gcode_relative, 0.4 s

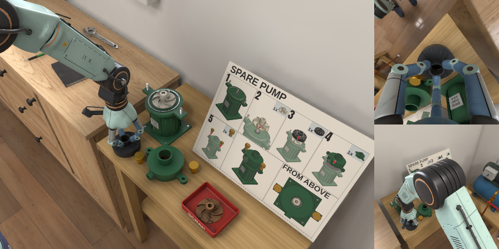R 452 142 828, -1 0 -100, 88 47 0, 27, tips 0 -22 145, 19 10 145, -18 10 145. Camera 274 -511 1625, 34 56 -75, 84 -54 -2

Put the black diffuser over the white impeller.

G91 G1 X9.2 Y0.5 Z78.2 A-0.4 B0.2 C0.0 S12.1
